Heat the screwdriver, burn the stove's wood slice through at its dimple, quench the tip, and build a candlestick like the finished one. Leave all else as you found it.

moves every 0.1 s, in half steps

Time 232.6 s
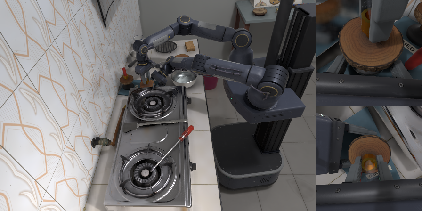C543 R460708525500600500432500426029e524645571 L459726525428552454447500585073e540662491

R503500499500604500500
R503500499500606500500
R503500499500608500500
R503500499500608500500e499502497
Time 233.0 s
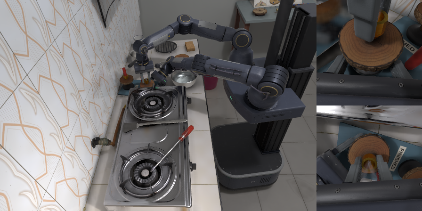C543 R460708525500600500400500496029e525642570 L459726525427552454447500585073e540662491

R503500499500608500500
R504500500500606500500
R504500500500604500500
R504500500498606499500
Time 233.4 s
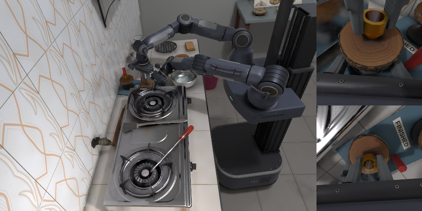C543 R460708525499600500429500570029e525641569 L459726525427552454447500585073e540662491

R504500500498604499500
R504500500500604500500
R504500500501604498500
R504500500498604499500
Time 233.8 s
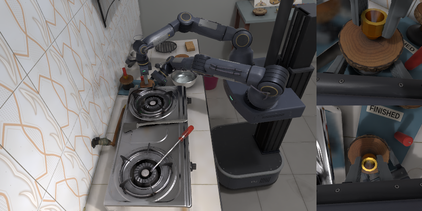C543 R460708525499600500499500600029e525639568 L459726525427552454447500585073e540662491

R505500498500606500500
R505500498500606500500
R505500498500608500500
R505500498498606499500
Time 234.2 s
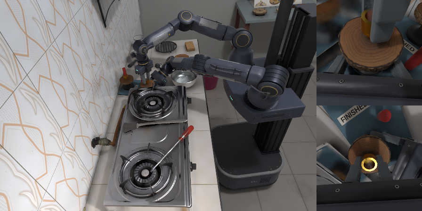C543 R460708525499600500572501570029e526636567 L460726525427552455447500585073e540662491

R503500497498604499500
R503500497501606498500
R503500497500604500500
R503500497500606500500
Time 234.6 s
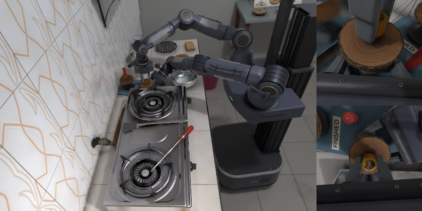C543 R460708525500600500600500497029e526634566 L459726525428552455447500585073e540662491

R503500497500604500500
R503500497500596500500
R503500497500560500500
R503500497500520500500
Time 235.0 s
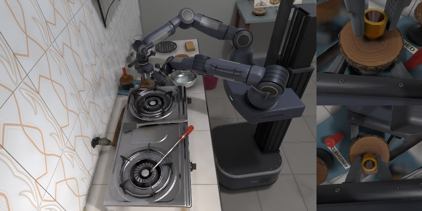C543 R460708525500600500578500438029e527632564 L459726525428552454447500585073e540662491

hold
hold
R503500497500500500513
hold
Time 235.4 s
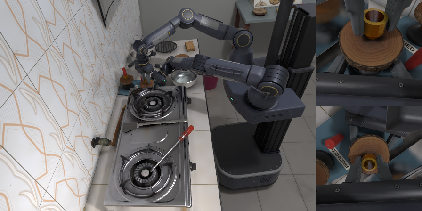C543 R460708525500600500577500436029e527632564 L459726525428552454447500585073e540662491

hold
hold
hold
hold
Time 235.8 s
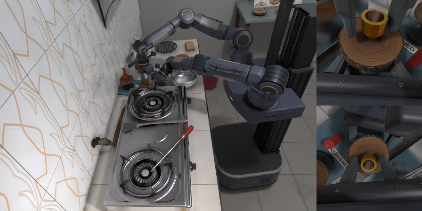C543 R461709525500600500577500436042e527632564 L459726525428552454447500585073e540662491

R501498498499492502500
R501498498499454502500
R503498499502412501500
R503498499502394501500
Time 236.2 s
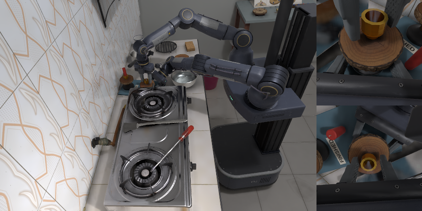C543 R460708525500600500594500465042e526633565 L459726525428552454447500585073e540662491

R503498499500392500500
R503498499500394500500
R503498499502392501500
R501498498502390501500
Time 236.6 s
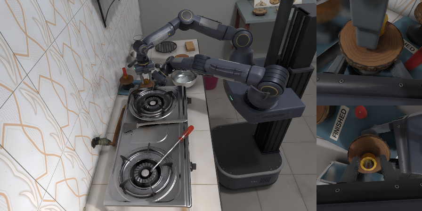C543 R461708525500600500589500545042e526635567 L459726525428552454447500585073e540662491

R501498498500392500500
R503498499500392500500
R503498499500390500500
R501498498500390500500
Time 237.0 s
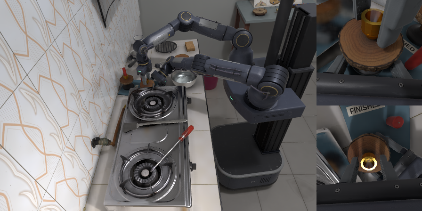C543 R460708525500600500528500596042e525638568 L459726525428552454447500585073e540662491

R503498499500392500500
R503498499499392502500
R503498499499390502500
R501498498502390501500
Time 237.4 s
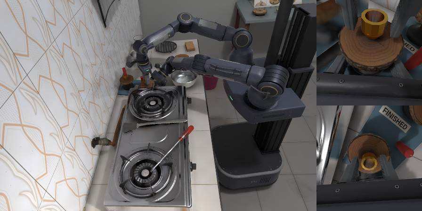C543 R460708525500600499448500585042e525640570 L459726525428552454447500585073e540662491

R502498496502392501500
R503500499500394500500
R503500499500390500500
R503498499500390500500
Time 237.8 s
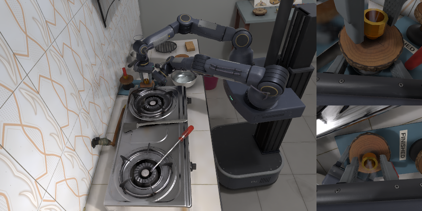C543 R460709525500600500402500520042e525643570 L459726525428552454447500585073e540662491

R503498497500392500500
R503498499502394501500
R501498498502390501500
R501498498500390500500
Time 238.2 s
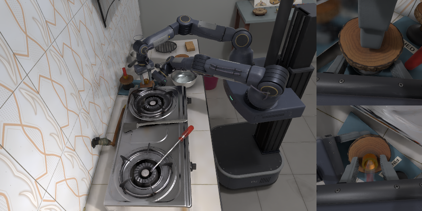C543 R460708525500600500418500442042e524644571 L459726525428552454447500585073e540662491

R503498499500392500500
R503498499500390500500
R503498499502390501500
R503498499502390501500
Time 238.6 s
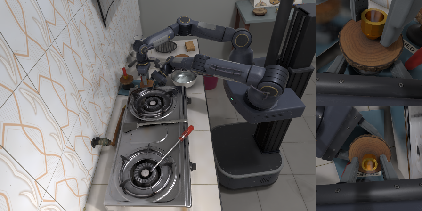C543 R460708525500600500487500401042e524646571 L459726525428552454447500585073e540662491

R503498499500398500500
R501498498500436500500
hold
hold
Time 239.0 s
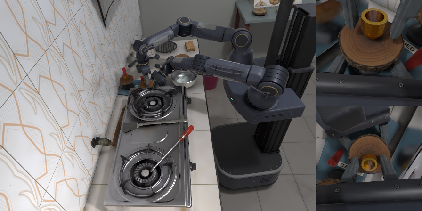C543 R460708525500600500535500406042e524647571 L459726525428552454447500585073e540662491

R503498499500500500460
R503498499500500500460
R503498499500500500460
R503498497500500500467
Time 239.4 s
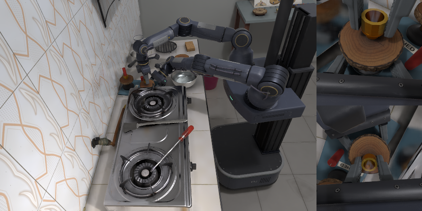C543 R460708525500600500535500406029e524647571 L459726525428552454447500585073e540662491

hold
hold
hold
hold
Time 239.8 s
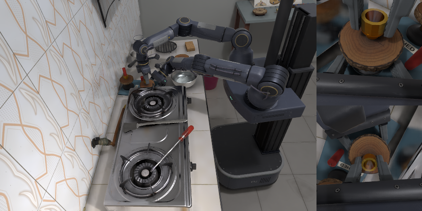C543 R460708525500600500535500406029e524647571 L459726525428552455447500585073e540662491

hold
hold
R503498499500546500500
R503498499500592500500
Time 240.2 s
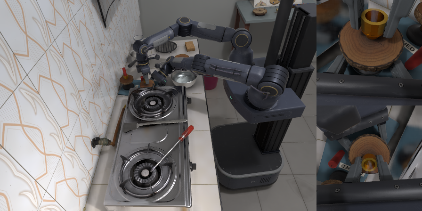C543 R460708525500600500522500402029e524647571 L459726525428552454447500585073e540662491

R503498499500608500500
R503498499500610500500e499502497
R503498499500610500500
R503498499500610500500
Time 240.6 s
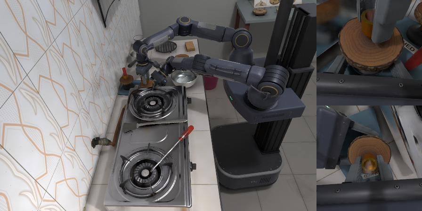C543 R460708525500600500444500417029e524646571 L459726525428552454447500585073e540662491

R503498499500610500500
R503498499500608500500
R503498499500608500500
R504498500500608500500
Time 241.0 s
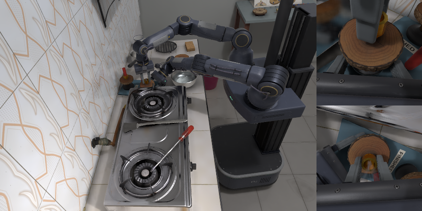C543 R460708525500600500401500485029e524644570 L459726525427552454447500585073e540662491

R504498500500608500500
R504498500498608499500
R504500500500608500500
R504500500500608500500
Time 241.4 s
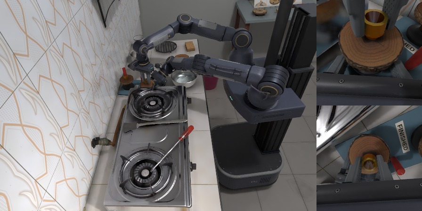C543 R460708525499600500422499562029e525642570 L459726525427552454447500585073e540662491

R504500500500608500500
R504500500498608499500
R504500500499610497500
R505500498501608498500
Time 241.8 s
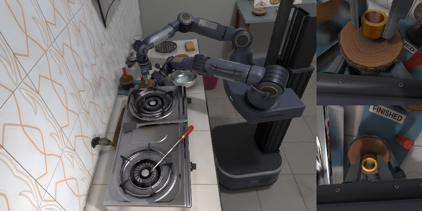C543 R460708525499600499492500600029e525639569 L459726525427552454447500585073e540662491

R505500498501610498500
R505500498500606500500
R505500498500608500500
R503500497500608500500
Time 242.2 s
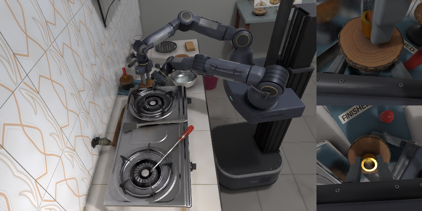C543 R460708525499600500568501573029e526637567 L459726525427552455447500585073e540662491

R503500497500608500500
R503500497500610500500
R503500497500608500500
R503498497500610500500
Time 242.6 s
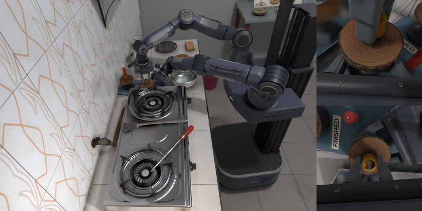C543 R460709525500600500600500499029e526634565 L459726525428552455447500585073e540662491

R503498497500608500500
R503498497500602500500
R503498497500562500500
hold
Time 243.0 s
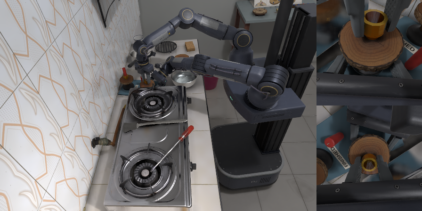C543 R460709525500600500578500437029e527632564 L459726525428552454447500585073e540662491

hold
hold
R503498497500500500513
hold
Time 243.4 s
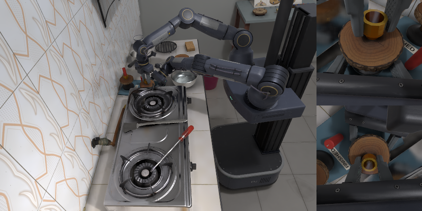C543 R460709525500600500577500436029e527632564 L459726525428552454447500585073e540662491

hold
hold
hold
hold
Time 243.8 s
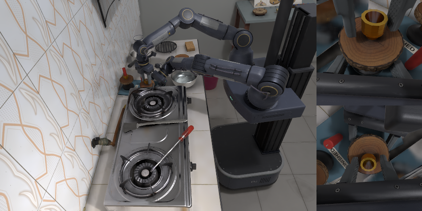C543 R460709525500600500577500436042e527632564 L459726525428552454447500585073e540662491

R500498500500474500500
R500498500500432500500
R503500499502402501500
R503498499501392503500
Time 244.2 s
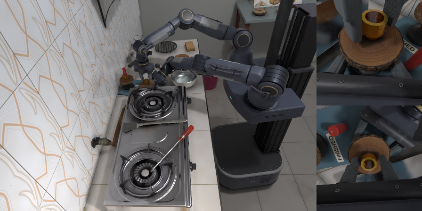C543 R460709525500600500597500475042e526633565 L459726525428552454447500585073e540662491

R503498499500390500500
R503498499500392500500
R501498498500394500500
R503498499500392500500
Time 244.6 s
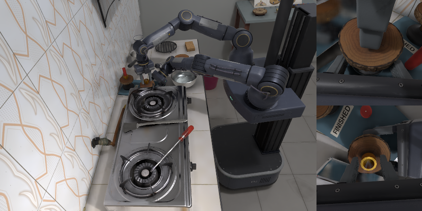C543 R460709525500600500584500554042e526636567 L459726525428552454447500585073e540662491

R503500499502392501500
R503498499501390503500
R502498496500390500500
R501498498500392500500
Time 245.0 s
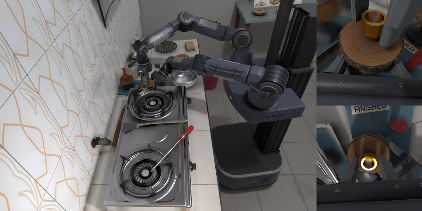C543 R460709525500600500517500598042e525638568 L459726525428552454447500585073e540662491

R503498499500392500500
R503498499500392500500
R503498499500390500500
R503498499500392500500
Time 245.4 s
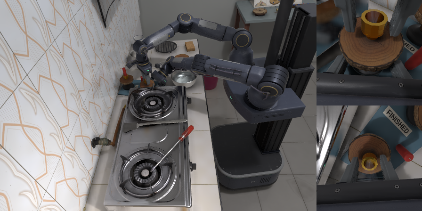C543 R460709525500600500440500580042e525641569 L459726525428552454447500585073e540662491

R503498499502392501500
R501500498502390501500
R501498498500390500500
R503498499500390500500
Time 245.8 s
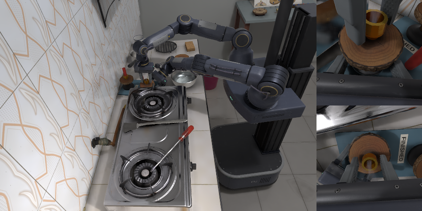C543 R460709525500600500400500510042e524643570 L459726525428552454447500585073e540662491

R503498499500392500500
R503498497500390500500
R503498497500392500500
R503498499500390500500
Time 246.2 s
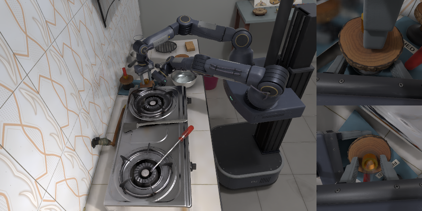C543 R460709525500600500425500434042e524645571 L459726525428552454447500585073e540662491

R501498498500392500500
R501500498500392500500
R503498499502394501500
R503498499502392501500
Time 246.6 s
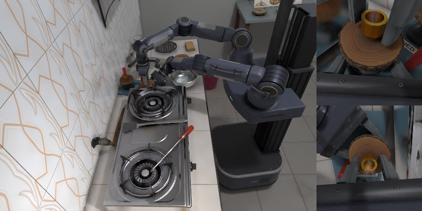C543 R460709525500600500496500400042e524646571 L459726525428552454447500585073e540662491

R503498499500414500500
R503498499500460500500
hold
hold
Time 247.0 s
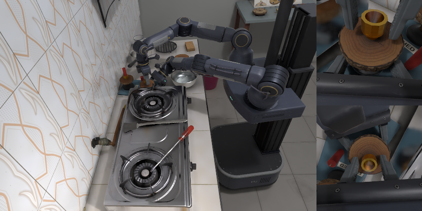C543 R460709525500600500535500406042e524647571 L459726525428552454447500585073e540662491

R501498498500500500460
R501498498500500500460
R503498499500500500460
hold
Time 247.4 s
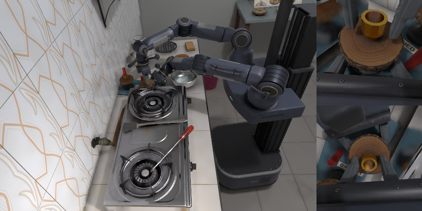C543 R460709525500600500535500406035e524647571 L459726525428552454447500585073e540662491

R503498499500502500465
hold
hold
hold
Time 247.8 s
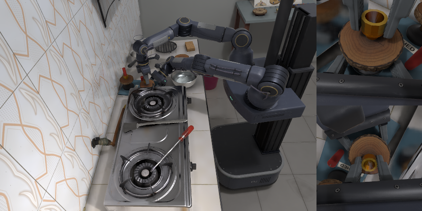C543 R460709525500600500534500406029e524647571 L459726525428552454447500585073e540662491

hold
hold
hold
hold
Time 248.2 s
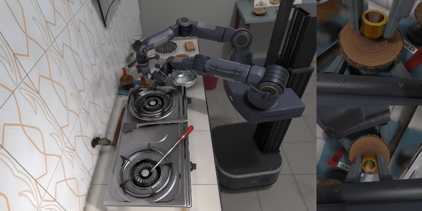C543 R460709525500600500534500406029e524647571 L459726525428552454447500585073e540662491

R503498497
hold
hold
R503498497500544500500
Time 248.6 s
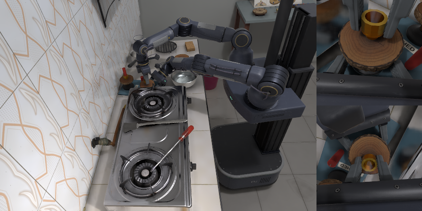C543 R460709525500600500534500406029e524647571 L459726525428552454447500585073e540662491

R503498497500590500500e499502497
R503498497500606500500
R503498499500606500500
R503498499500608500500
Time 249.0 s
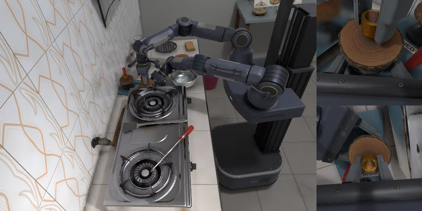C543 R460709525500600500462500408029e524646571 L459726525428552454447500585073e540662491

R503498499500610500500
R503498499500608500500
R504498500500608500500
R504498500500608500500
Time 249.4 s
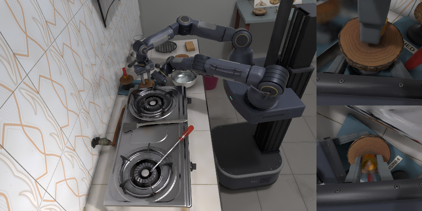C543 R460709525500600500406500465029e524644571 L459726525427552454447500585073e540662491

R504498500500610500500
R504498500500608500500
R504498500501610498500
R504498500501608498500
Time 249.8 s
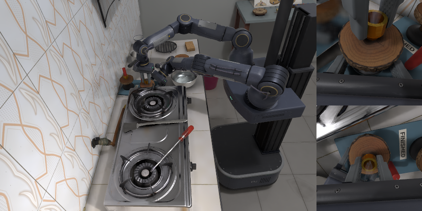C543 R460709525499600500410499544029e525642570 L459726525427552455447500585073e540662491

R505498498501610498500
R507498499498610499500
R507498499498608499500
R505498498499608497500
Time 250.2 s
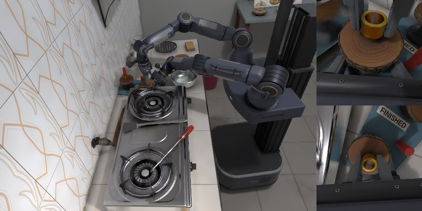C543 R460709525499600500473500596029e525639569 L459726525427552454447500585073e540662491

R505500498499606497500e498498490
R506500496499608497500
R506498496499608497500
R506498496499608497500
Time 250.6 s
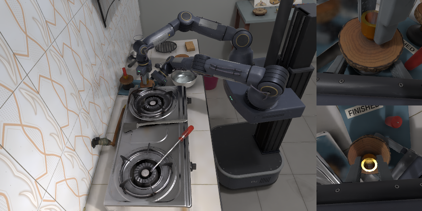C543 R460709525499600500551500586029e526637568 L459726525428552454447500585073e540662491

R506498496498610499500
R506498496500606500500
R504498495499606497500
R504498495498610499500
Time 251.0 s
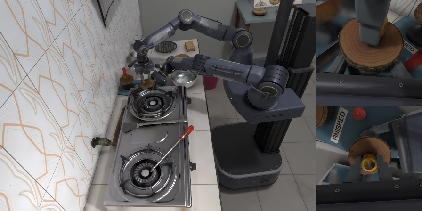C543 R460709525500600500598500520029e526635566 L459726525428552455447500585073e540662491

R504498495500608500500
R504498495500608500500
R504498495500604500500
R503498497500564500500
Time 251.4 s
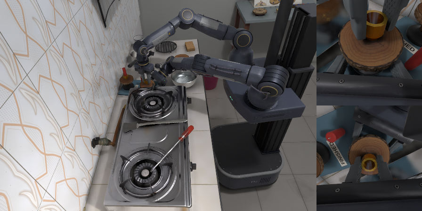C543 R460709525500600500582500443029e527632564 L459726525428552454447500585073e540662491

hold
R503498497500502500500
hold
R503498497500500500513
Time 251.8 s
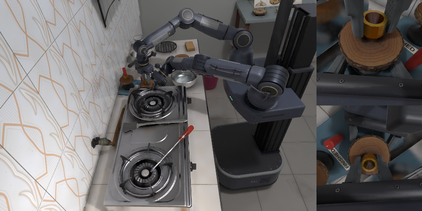C543 R460709525500600500577500436029e527632564 L459726525428552454447500585073e540662491

hold
hold
hold
hold
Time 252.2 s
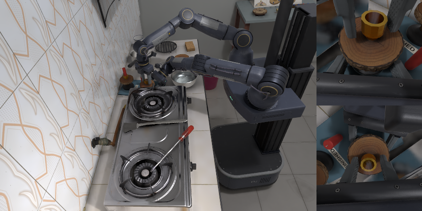C543 R461709525500600500577500436042e527632563 L459726525428552454447500585073e540662491

hold
R501498498500492500500
R501498498500454500500
R503498499500412500500
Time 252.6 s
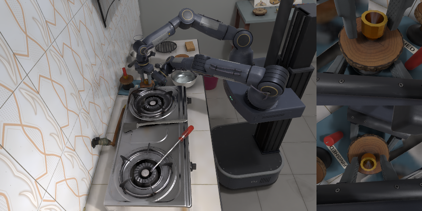C543 R460709525500600500586500448042e526632564 L459726525428552454447500585073e540662491

R503498499499396502500
R503498499501392503500
R503498499502392501500
R502498496500392500500
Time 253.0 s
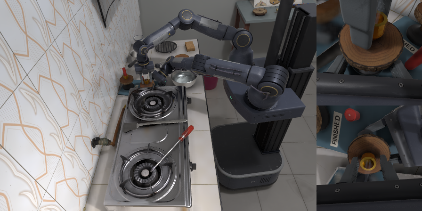C543 R461709525500600500597500525042e526635566 L459726525428552454447500585073e540662491

R501500498500390500500
R502500501502390501500
R503498499502392501500
R503496497500392500500
